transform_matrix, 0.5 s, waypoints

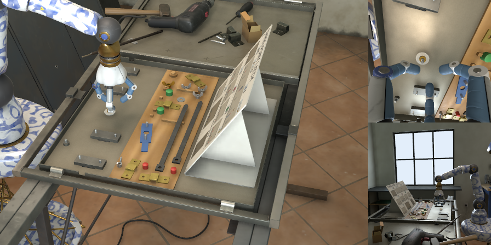R 436 32 949, 1 1 -100, 95 -31 0, 42, tips 0 -29 133, 25 14 132, -25 15 132. Base. Camera 1014 -1362 2024, -20 77 -61, 97 26 1
matrix: 0.311 0.951 0.007 0.436 0.950 -0.311 0.006 0.032 0.008 0.004 -1.000 0.949; gripper: 0.042; thumb: 0.000 -0.029 0.133; index: 0.025 0.014 0.132; middle: -0.025 0.015 0.132
base: 0.000 0.000 0.000

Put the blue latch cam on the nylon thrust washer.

matrix: 0.279 0.960 0.000 0.550 0.960 -0.279 0.002 -0.048 0.002 -0.001 -1.000 0.940; gripper: 0.041
